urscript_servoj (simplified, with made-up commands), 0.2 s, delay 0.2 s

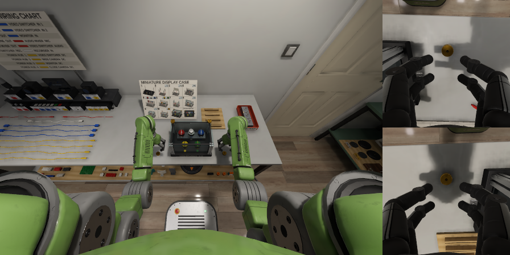R joints 4 -19 61 56 42 -122 -52, 475 -226 70, 0 0 -100, 0 100 0, 44, tips 18 -30 146, 18 30 147, -18 29 147, -18 -30 146. L joints 4 -6 32 79 130 135 36, 475 223 70, -1 -1 -100, 0 100 -1, 44, tips 18 30 147, 18 -30 147, -18 -30 146, -18 29 146. Torso joints 787. Base. Head 0 55. Camera 107 0 823, 57 0 -82, 0 -100 0
right: servoj([0.0749, -0.3266, 1.0602, 0.9836, 0.7330, -2.1229, -0.9106])
right: rq_move(166)
right: set_thumb([0.018, -0.030, 0.146])
right: set_index([0.018, 0.030, 0.147])
right: set_middle([-0.018, 0.029, 0.147])
right: set_ring([-0.018, -0.030, 0.146])
left: servoj([0.0675, -0.0963, 0.5623, 1.3863, 2.2641, 2.3617, 0.6260])
left: rq_move(165)
left: set_thumb([0.018, 0.030, 0.147])
left: set_index([0.018, -0.030, 0.147])
left: set_middle([-0.018, -0.030, 0.146])
left: set_ring([-0.018, 0.029, 0.146])
set_torso([0.787])
set_base([0.000, 0.000, 0.0000])
set_head([-0.0009, 0.9597])

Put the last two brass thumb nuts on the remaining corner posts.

right: servoj([0.0728, -0.3190, 1.0241, 0.9860, 0.7008, -2.0726, -0.9407])
right: rq_move(165)
right: set_middle([-0.018, 0.029, 0.146])
right: set_ring([-0.018, -0.029, 0.146])
left: servoj([0.0674, -0.0905, 0.5236, 1.3898, 2.3050, 2.2987, 0.6706])
left: set_middle([-0.018, -0.030, 0.147])
set_head([-0.0028, 0.9596])
